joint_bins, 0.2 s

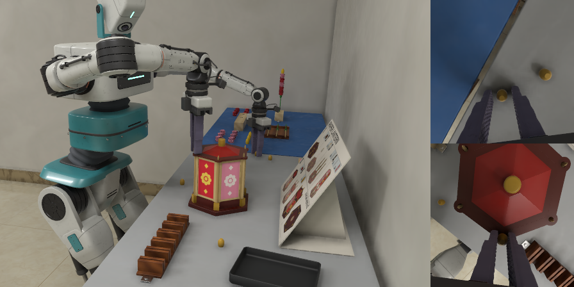R joints 107 27 -100 108 104 -83 35, 400 -73 191, 1 0 -100, 70 -71 0, 16. L joints 72 73 -89 80 87 -73 -124, 440 513 16, 0 0 -100, 75 -67 0, 32. Torso joints 314. Base. Camera 869 -1168 559, -33 90 -28, 93 36 3

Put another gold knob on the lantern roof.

127 128 127 129 127 129 129 0 128 128 128 128 128 128 128 63 128 128 128 128
